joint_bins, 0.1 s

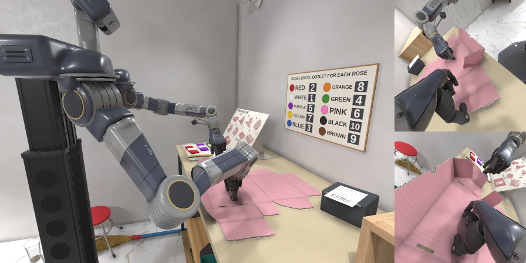R joints 34 48 -72 75 75 -70 -57, 489 -58 -1, 1 0 -100, 8 100 0, 30, tips 16 17 107, 16 79 107, 6 44 74, -10 40 66, -21 39 60. L joints 50 76 -93 73 110 -71 -74, 501 201 72, 1 6 -100, 2 100 6, 29, tips 16 -16 107, 16 -78 107, 6 -44 74, -10 -40 66, -21 -39 59. Torso joints 567. Base. Camera 229 -733 414, 19 96 -21, 98 -20 -2

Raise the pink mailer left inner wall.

128 128 128 128 128 128 128 102 128 128 128 128 128 128 128 128 128 128 128 128 128 128 128 132 120 133 117 136 121 113 78 128 128 128 128 128 128 128 128 128 128 128 128 128 128 128 128 128 128 128
